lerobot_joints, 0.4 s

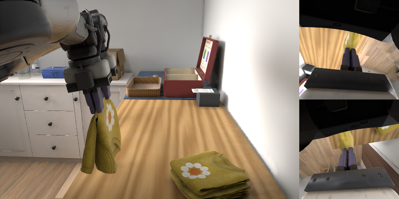R joints 115 26 -97 120 102 -83 8, 412 -46 243, 17 -1 -99, 98 -10 17, 3. L joints 112 29 -95 119 101 -84 -6, 423 60 243, 16 -2 -99, -98 10 -16, 3. Torso joints 342. Base. Camera 480 -581 427, 10 95 -31, 99 -11 -1
{"right_j1.pos": 115.1, "right_j2.pos": 25.6, "right_j3.pos": -97.4, "right_j4.pos": 119.6, "right_j5.pos": 102.0, "right_j6.pos": -83.4, "right_j7.pos": 8.0, "right_grip.pos": 4, "left_j1.pos": 112.4, "left_j2.pos": 28.8, "left_j3.pos": -95.3, "left_j4.pos": 119.2, "left_j5.pos": 100.6, "left_j6.pos": -84.3, "left_j7.pos": -6.3, "left_grip.pos": 4, "t1.pos": 342.0, "forward.pos": 0.0, "left.pos": 0.0, "turn_left.pos": 0.0}

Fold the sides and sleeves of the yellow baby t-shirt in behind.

{"right_j1.pos": 114.9, "right_j2.pos": 24.9, "right_j3.pos": -97.2, "right_j4.pos": 120.8, "right_j5.pos": 102.8, "right_j6.pos": -83.1, "right_j7.pos": 10.9, "right_grip.pos": 0, "left_j1.pos": 113.0, "left_j2.pos": 29.4, "left_j3.pos": -96.0, "left_j4.pos": 120.9, "left_j5.pos": 101.5, "left_j6.pos": -83.8, "left_j7.pos": -6.7, "left_grip.pos": 0, "t1.pos": 341.7, "forward.pos": 0.0, "left.pos": 0.0, "turn_left.pos": 0.0}
